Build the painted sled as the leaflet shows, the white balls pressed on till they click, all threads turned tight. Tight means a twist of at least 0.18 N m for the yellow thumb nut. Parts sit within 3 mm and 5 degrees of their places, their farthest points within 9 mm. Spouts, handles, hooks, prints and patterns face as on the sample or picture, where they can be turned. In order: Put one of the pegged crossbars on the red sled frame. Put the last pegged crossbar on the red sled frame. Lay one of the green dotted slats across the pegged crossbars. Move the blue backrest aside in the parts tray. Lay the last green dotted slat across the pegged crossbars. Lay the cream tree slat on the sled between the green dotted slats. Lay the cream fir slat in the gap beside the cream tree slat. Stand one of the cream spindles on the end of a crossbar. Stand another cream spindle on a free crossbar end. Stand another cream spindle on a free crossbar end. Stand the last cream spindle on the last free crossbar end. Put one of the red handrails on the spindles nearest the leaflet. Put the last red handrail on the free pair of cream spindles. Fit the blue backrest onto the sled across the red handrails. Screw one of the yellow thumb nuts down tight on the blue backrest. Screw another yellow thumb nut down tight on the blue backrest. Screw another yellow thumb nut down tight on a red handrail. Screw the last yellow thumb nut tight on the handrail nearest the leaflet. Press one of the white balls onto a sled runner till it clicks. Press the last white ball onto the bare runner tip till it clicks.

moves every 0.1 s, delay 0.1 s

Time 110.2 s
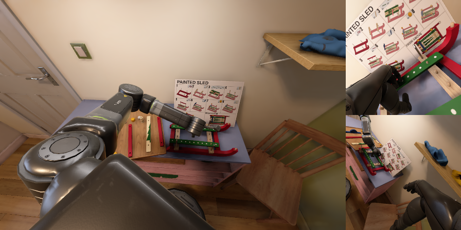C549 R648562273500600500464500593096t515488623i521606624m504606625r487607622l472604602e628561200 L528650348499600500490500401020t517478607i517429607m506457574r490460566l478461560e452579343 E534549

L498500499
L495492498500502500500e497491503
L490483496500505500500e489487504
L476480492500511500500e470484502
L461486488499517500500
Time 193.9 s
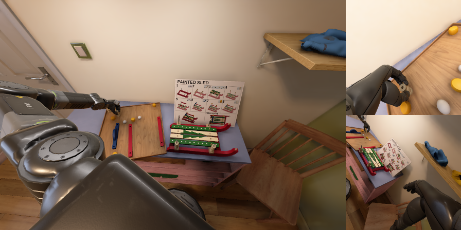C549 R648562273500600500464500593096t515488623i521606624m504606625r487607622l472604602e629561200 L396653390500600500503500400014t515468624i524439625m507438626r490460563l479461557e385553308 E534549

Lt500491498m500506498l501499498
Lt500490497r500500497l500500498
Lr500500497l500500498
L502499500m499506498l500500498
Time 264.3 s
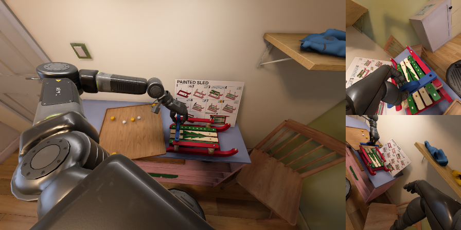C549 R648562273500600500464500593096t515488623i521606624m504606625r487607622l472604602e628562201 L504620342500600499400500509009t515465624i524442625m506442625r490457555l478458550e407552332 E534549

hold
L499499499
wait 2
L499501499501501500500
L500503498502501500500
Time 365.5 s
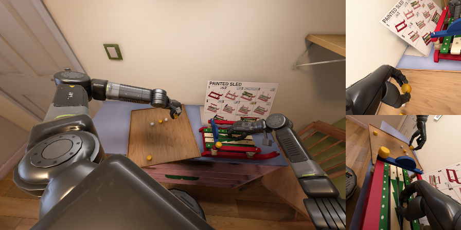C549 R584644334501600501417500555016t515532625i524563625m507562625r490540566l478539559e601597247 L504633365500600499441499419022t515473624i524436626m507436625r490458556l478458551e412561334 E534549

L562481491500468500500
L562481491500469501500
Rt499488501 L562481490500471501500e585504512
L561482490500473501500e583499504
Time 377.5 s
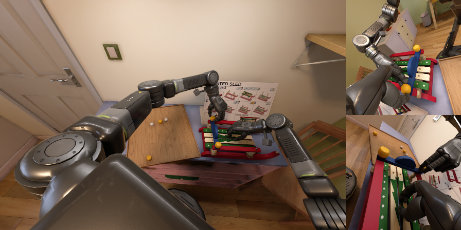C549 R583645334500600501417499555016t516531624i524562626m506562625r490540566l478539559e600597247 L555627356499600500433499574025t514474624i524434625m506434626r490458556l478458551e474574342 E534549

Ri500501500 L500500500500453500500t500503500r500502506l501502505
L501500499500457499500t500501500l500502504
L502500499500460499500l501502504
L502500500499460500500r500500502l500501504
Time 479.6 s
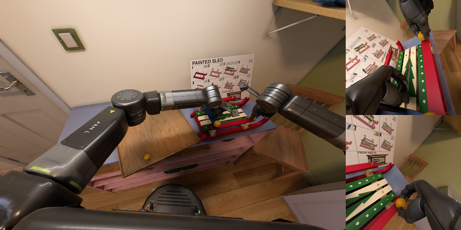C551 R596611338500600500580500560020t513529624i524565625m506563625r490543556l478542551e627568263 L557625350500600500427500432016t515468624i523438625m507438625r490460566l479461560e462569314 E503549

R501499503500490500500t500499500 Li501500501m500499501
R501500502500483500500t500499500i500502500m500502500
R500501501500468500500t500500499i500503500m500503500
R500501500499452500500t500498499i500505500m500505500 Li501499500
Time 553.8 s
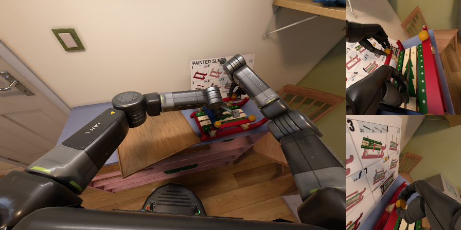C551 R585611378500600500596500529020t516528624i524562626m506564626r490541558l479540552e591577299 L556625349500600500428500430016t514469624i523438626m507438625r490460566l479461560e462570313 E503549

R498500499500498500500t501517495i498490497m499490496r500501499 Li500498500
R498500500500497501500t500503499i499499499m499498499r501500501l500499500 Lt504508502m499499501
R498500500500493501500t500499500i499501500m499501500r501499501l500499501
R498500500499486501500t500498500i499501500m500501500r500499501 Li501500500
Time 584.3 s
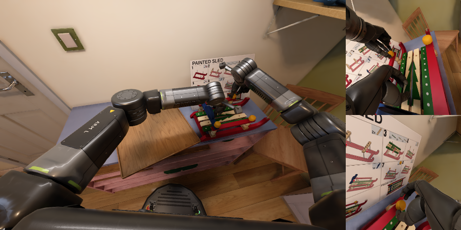C551 R585611378500600500575500566035t515522624i524572625m506572625r490540566l479539559e603572292 L557619350500600500429500430016t515469625i524438626m507438625r490460566l479461560e463568312 E503549

L488448499500501500500e489469507
L475443500e475459509
L462445499500502500500e464460509
L450455499499502500500e453473506
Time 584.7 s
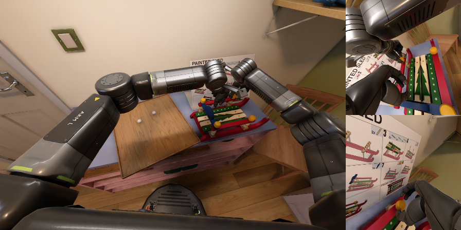C551 R585611378500600500575500566035t515522624i524572625m506572625r490540566l479539559e603572292 L550599350500600501428500431016t515469625i524438626m507438625r490460566l479461560e456556315 E503549

L440464500499503500500e443484502
L434475500499503500500e439496498
L431482500499503500500e439503494
L431486499499503500500
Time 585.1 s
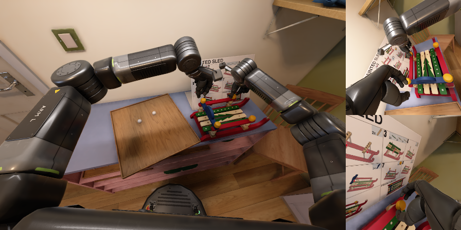C551 R585611378500600500575500566035t515522624i524572625m506572625r490540566l479539559e603572292 L526585350500600500425500434016t515469625i524438626m507438625r490460566l479461560e434548316 E503549

L431486500500503501500
L430487500500503501500
L430487500499503500500
L429487499499503500500e448500472
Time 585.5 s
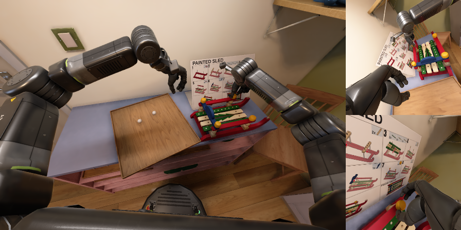C551 R586611378500600500575500566035t515522624i524572625m506572625r490540566l479539559e603572292 L498579350500600501423500437016t515469625i524438626m507438625r490460566l479461560e410549310 E503549

L429487499499503500500e452498469
L430486500499503500500
L431486500500503500500
L432487500500503501500
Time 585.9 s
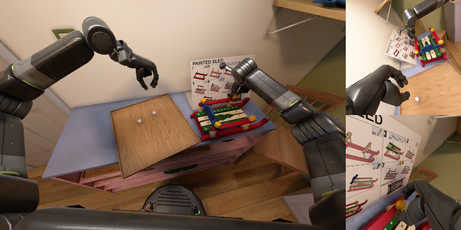C551 R586611378500600500575500566035t515522624i524572625m506572625r490540566l479539559e604572292 L469574350501600500420501440016t515469625i524438626m507438625r490460566l479461560e389550297 E503549

L432486500
L432486500499502501500
L432486499499503500500e479496472
L432486499500503500500
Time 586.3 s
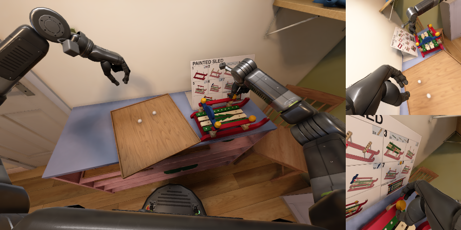C551 R586611378500600500575500566035t515522624i524572625m506572625r490540566l479539559e604572292 L441569350500600500418500443016t515469625i524438626m507438625r490460566l479461560e377550284 E503549

L433485500500503500500
L439486500
L447489499500501501500
L460491499500501501500
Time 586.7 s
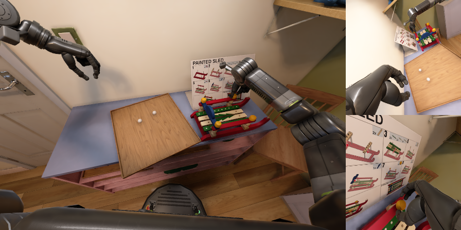C551 R586610378500600500575500566035t515522624i524572625m506572625r490540566l479539559e604572292 L414563350501600500416501446016t515469625i524438626m507438625r490460566l479461560e371549275 E503549

L473493499
L487496499
hold
hold
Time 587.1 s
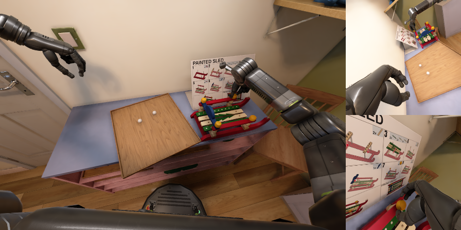C551 R586610378500600500575500566035t515522624i524572625m506572625r490540566l479539559e604572292 L403561350501600500416500446016t515469625i524438626m507438625r490460566l479461560e370548273 E503549

hold
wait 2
L502498500
L503498500
hold
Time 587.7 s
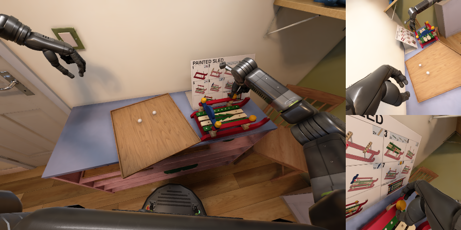C551 R586610378500600500575500566035t515522624i524572625m506572625r490540566l479539559e604572292 L404561350500600500416500446016t515469625i524438626m507438625r490460566l479461560e370548273 E503549

hold
hold
R501488499t500499500
R499476498t501507499i499496499m500496499r500500499l500500499
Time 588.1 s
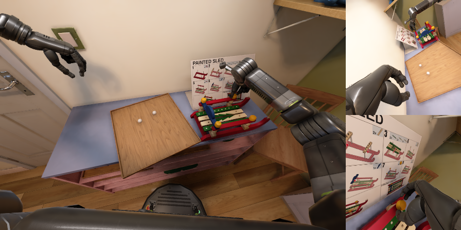C551 R586610378500600500575500566035t515522624i524572625m506572625r490540566l479539559e604572292 L404561351500600500416500446016t515469625i524438626m507438625r490460566l479461560e370548274 E503549

R490464497500496500500t500501500i500498500m501498500r499500500l501500500
R478461495500492500500t501505500i499497500m500497500
R461468492500488500500t501515497i499492499m500493498r500500498l500500498e493487508
R446481490500485500500t500501500i500499500m500499500r501500500l500500501e488493510
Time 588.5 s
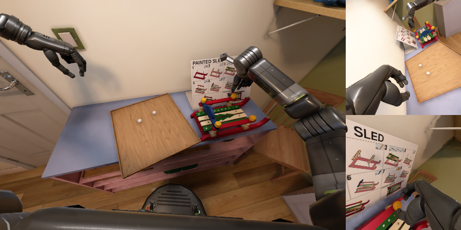C551 R581598378500600500572500570030t515525624i524570625m506569625r490540566l479539559e603568293 L404561351500600500416500446016t515469625i524438626m507438625r490460566l479461560e370548274 E503549

R437495488500483500500t499496501i501502501m500502501l500500501e484501511
R436506488500482500500t499491502r500500501e482507511
R437512488499481500500i500502500e481509510
R438514488499480501500e480510510
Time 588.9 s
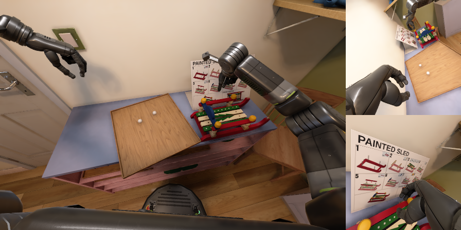C551 R557595373501600500554499584028t515526624i524569626m506569625r491540566l479539560e598568298 L404561351500600499416500446016t515469625i524438626m507438625r490460566l479461560e371548274 E503549

R437514487500478501500e478510510
R438513488500478501500e476509510
R438513488500478500500e474508510
R438514488500478500500e472509509
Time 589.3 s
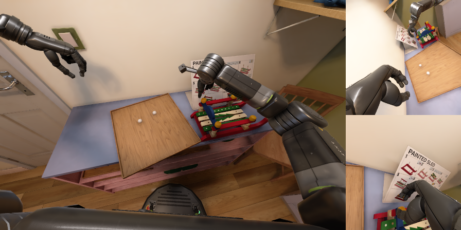C551 R530601368500600500525500597030t515524624i523569625m506570626r490540566l479539560e589571302 L404561351500600500416500446016t515469625i524438626m507438625r490460566l479461560e371548274 E503549

R438513488500478501500e470508509
R438513488500478501500e468507508
R438514488500478501500e466507508
R438513488501478501500e464506507
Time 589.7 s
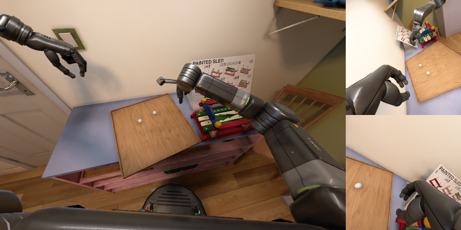C551 R504607364501600499494501600030t515524624i523569625m506570626r490540566l479539560e576574306 L404561351500600500416500446016t515469625i524438626m507438625r490460566l479461560e371548274 E503549

R438513488500479501500e461505505
R438513488500480500500e458504503
R437515487500481500500e455503502
R438517487501482501500e456493503
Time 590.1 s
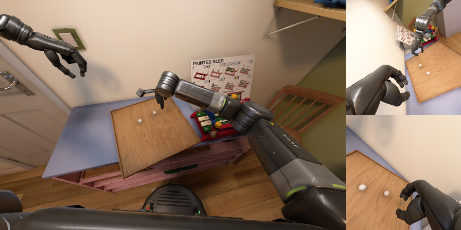C551 R478613359501600499464501593030t515524624i523569625m506570626r490540566l479539560e560576308 L404561351500600500416500446016t515469625i524438626m507438625r490460566l479461560e371548274 E503549

R443517489501485501500e459484502
R450519491501487501500e460489498
R465522493500491501500
R480523495500495501500
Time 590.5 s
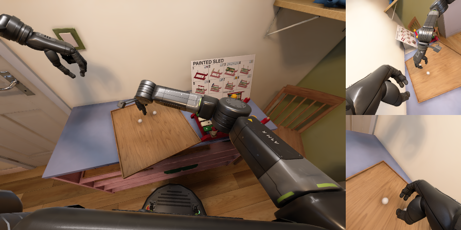C551 R453621354501600500443501582030t515524624i523569625m506570626r490540566l479539560e543573308 L405561351500600500416500446016t515469625i524438626m507438625r490460566l479461560e371548274 E503549

R493518498
R499511499
R501505500
R502503499500500500500
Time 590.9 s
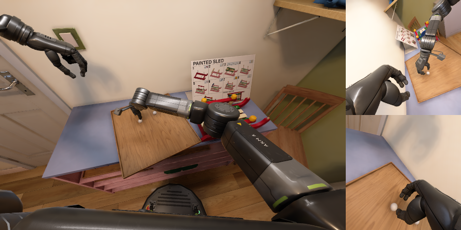C551 R448629353500600500440501580030t515524624i523569625m506570626r490540566l479539560e537576306 L405561351500600499416500446016t515469625i524438626m507438625r490460566l479461560e371548274 E503549

hold
hold
hold
hold
hold
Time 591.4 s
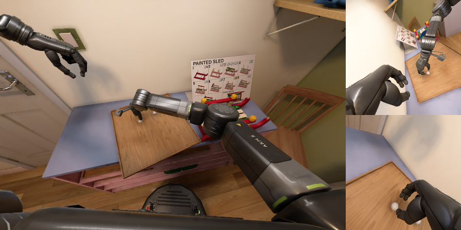C551 R448630353501600499439501580030t515524624i523569625m506570626r490540566l479539560e537577306 L405561351500600500416500446016t515469625i524438626m507438625r490460566l479461560e371548274 E503549

R501497499
hold
R502497499
hold
hold
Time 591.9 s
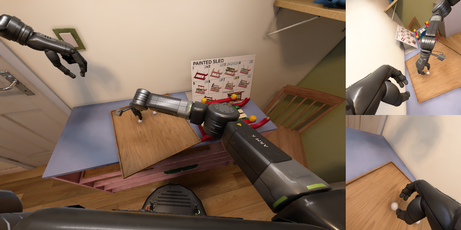C551 R448630353501600500440501580030t515524624i523569625m506570626r490540566l479539560e537577306 L405561351500600500416500446016t515469625i524438626m507438625r490460566l479461560e371548274 E503549

hold
R501504498500499500500
R501508497
R501512498
R501513499
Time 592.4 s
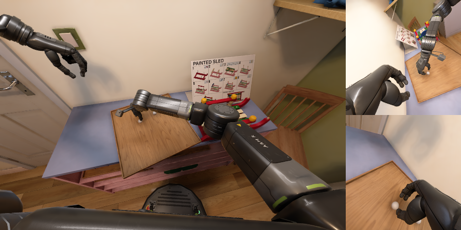C551 R448632353501600499439501579030t515524624i523569625m506570626r490540566l479539560e537578306 L405561351500600500416500446016t515469625i524438626m507438625r490460566l479461560e371548274 E503549

R501515499
R501514498
R501511499
R501507499
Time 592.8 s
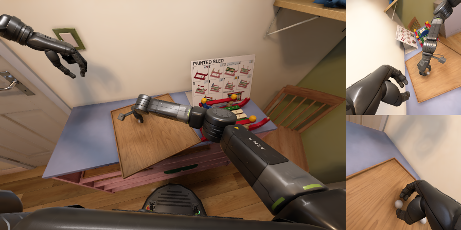C551 R448638353501600499439501579030t515524624i523569625m506570626r490540566l479539560e537581304 L405561351500600500416500446016t515469625i524438626m507438625r490460566l479461560e371548274 E503549

R501503499
hold
hold
hold
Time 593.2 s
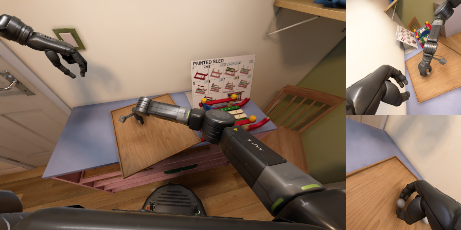C551 R448640353501600499439501579030t515524624i523569625m506570626r490540566l479539560e536582304 L405561351500600500416500446016t515469625i524438626m507438625r490460566l479461560e371548274 E503549

R501499499t500505500i500496500m500495500
hold
Rt500505500m500494500
R501498499t500505500i500496500m500494500
Rt500499500i500496500m500494500
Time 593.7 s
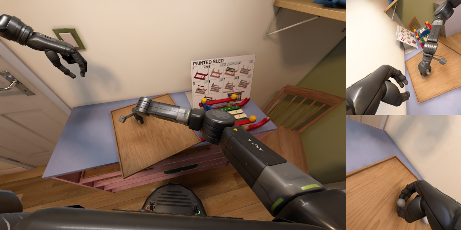C551 R448640353501600499439501579022t515529624i523566625m506564626r490540566l479539560e536582304 L405561351500600500416500446016t515469625i524438626m507438625r490460566l479461560e371548274 E503549

Rt500500499i500501500m500499499
Rt501506498i500500499m500498498l500500499
Rt501512497i500498499m500498498r500500497l500500497
Rm500496498l501500497
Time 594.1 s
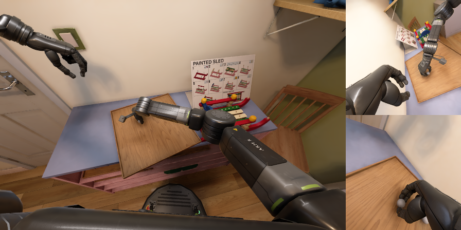C551 R448640353501600499439501579020t515529624i524565625m506563625r490540566l479539559e536582304 L405561351500600500416500446016t515469625i524438626m507438625r490460566l479461560e371548274 E503549

Rt500507499m500496499r500500497
R501499499i499496499r500500497l501501497
R501500499
Rt500508498r500500497
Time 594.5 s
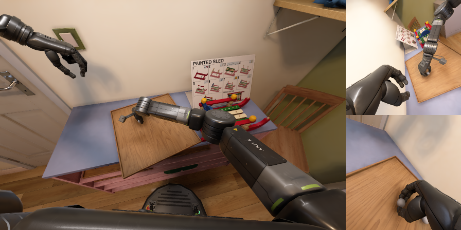C551 R448640353501600499439501579019t515530624i524565625m506563625r490540562l479540556e536582304 L405561351500600500416500446016t515469625i524438626m507438625r490460566l479461560e371548274 E503549

Rt501509498m500495498r500500497l500500498
Rl500500498
Ri499496499r500501497l500500498
Rl500501498
Rt501509497
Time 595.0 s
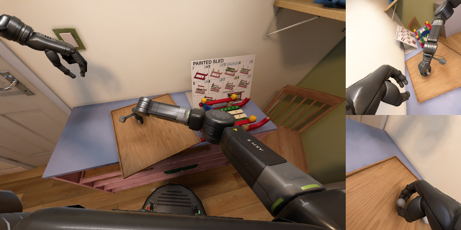C551 R448640353501600499439501579019t515530624i523565625m506563625r491540558l479540553e536582304 L405561351500600500416500446016t515469625i524438626m507438625r490460566l479461560e371548274 E503549

Rt501510497i500495499r499501499
R500499499l500501499
Rm500494498r499501499
Rr500502499
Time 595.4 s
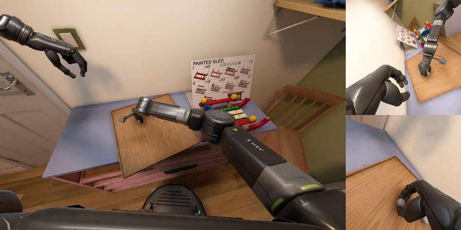C551 R448640353501600499439501579018t515530624i524565625m506563625r490541556l478542551e536582304 L405561351500600500416500446016t515469625i524438626m507438625r490460566l479461560e371548274 E503549

hold
Rt501511497
R501498499
R501488499e501492504
R501476499e503486506
R503461499
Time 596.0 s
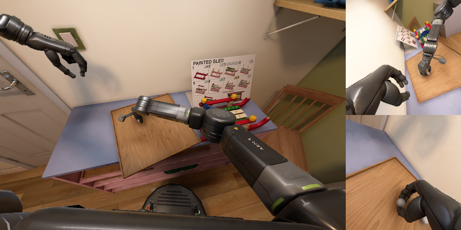C551 R448637353501600500439501579018t515530624i524565625m507563625r490543556l478542551e536581304 L405561351500600500416500446016t515469625i524438626m507438625r490460566l479461560e371548274 E503549

R505450500 L503498498
R511442500e514464512 L512502498
R519439501e520457513 L523505498
R533443503e530468510 L538508498500499500500
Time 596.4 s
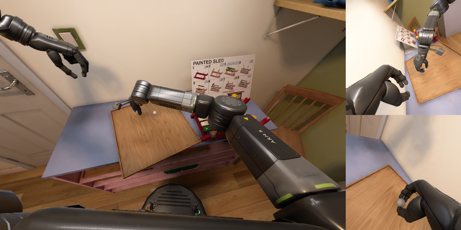C551 R451617353500600500439500579018t515530624i524565625m507563625r490543556l478542551e541571308 L407562350500600499416500446016t515469625i524438626m507438625r490460566l479461560e371548274 E503549

R544452504e540482505 L549510498
R556466505 L559513498500498500500
R562478507 L564515498500498500500e509502515
R566491507 L566516498500498500500e513501520
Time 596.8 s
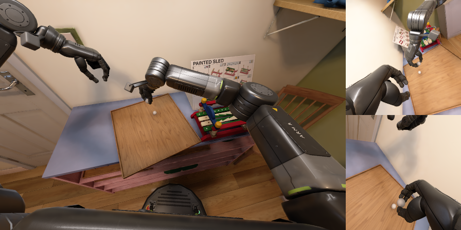C551 R470600355500600500439500579018t515530624i524565625m507563625r490543556l478542551e557561311 L428567350500600499417500444016t515469625i524438626m507438625r490460566l479461560e373550277 E503549

R566497507 L565514498501498500500
R566499507500500500500 L565515497501497500500
R566500506e551501482 L565515497500497500500
R566500504 L565515498500497499500
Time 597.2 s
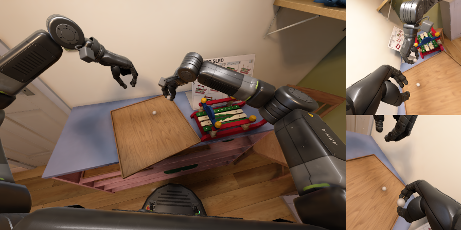C551 R496598359500600500439500579018t515530624i524565625m507563625r490543556l478542551e580562307 L454574350499600500419499442016t515469625i524438626m507438625r490460566l479461560e379551286 E503549

R568499503 L566515498500497499500
R567499501 L566516498501497500500e538501532
R567500499 L565515497501497500500e540499530
R566500497 L564515497501497500500e543501528
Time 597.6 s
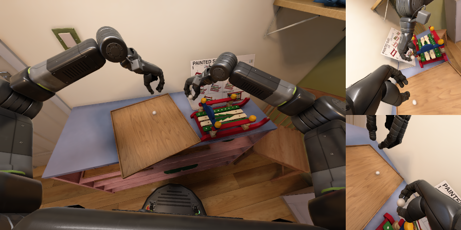C551 R524598360500600500439500579018t515530624i524565625m507563625r490543556l478542551e600562297 L482581350500600499421499438016t515469625i524438626m507438625r490460566l479461560e393552300 E503549

R566500495 L564515498500497500500e549503527
R565499493 L564515498500497499500e553503524
R565499492 L564515498501497499500
R565499490 L564516498
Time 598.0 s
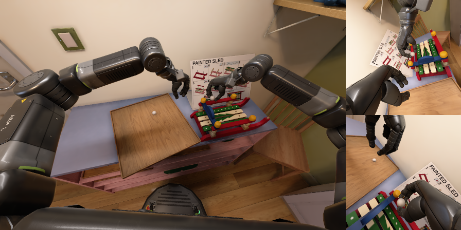C551 R552599359500600500439500579018t515530624i524565625m507563625r490543556l478542551e615562283 L508588349500600499424499435016t515469625i524438626m507438625r490460566l479461560e412552311 E503549

R564500487 L564516498500498500500
R564499486500501500500e522494463 L563515498500497500500
R563499486e518492467 L562516498
R563499486 L560520498501498499500
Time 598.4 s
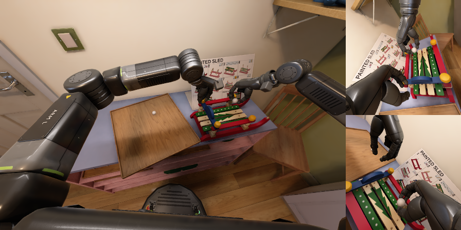C551 R579599354500600500440500580018t515530624i524565625m507563625r490543556l478542551e625561268 L535595349499600499426499433016t515469625i524438626m507438625r490460566l479461560e437554317 E503549

R563500486 L555526499501498499500e557510493
R563502486 L538537499501498500500e542516492
R561505486 L520546500e524523492
R556512487 L506545500500499499500e511525494
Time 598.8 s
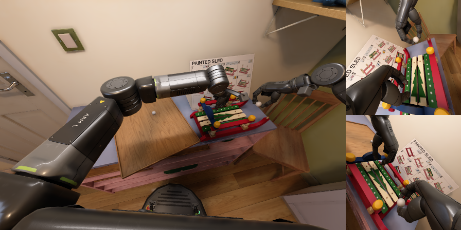C551 R605600349500600500440500580018t515530624i524565625m507563625r490543556l478542551e630559256 L555608349499600500428499431016t515469625i524438626m507438625r490460566l479461560e459558315 E503549

R548518489i499494499 L500535500e505519496
R532525492 L498524500
R516526495 L498516500
R505520498 L498510499
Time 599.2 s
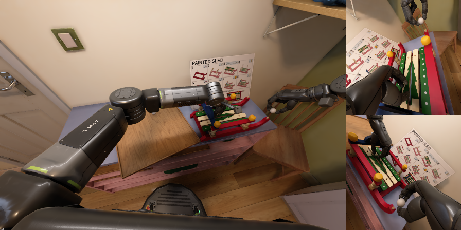C551 R623609345500600500440500580018t515530624i524564625m507562625r490543556l478542551e632559251 L556621349500600499428500430016t515469625i524438626m507438625r490460566l479461560e461567313 E503549

R500512499 L498508499
R498505499 L499504499
R498502499 L499502499
L499500499
